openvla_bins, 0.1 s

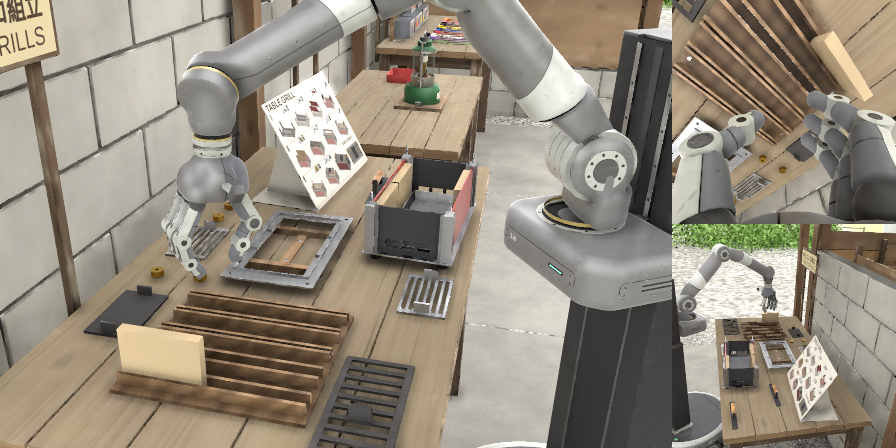R -201 49 1171, -5 92 39, -87 15 -46, 50, tips 0 -37 176, 30 36 178, 0 36 178, -30 36 178. Base. Camera 724, 1 -91 -41

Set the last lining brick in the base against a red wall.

116 136 114 127 100 116 84 128 128 128 128 128 128 128 128 128 128 128 128 128 128 128
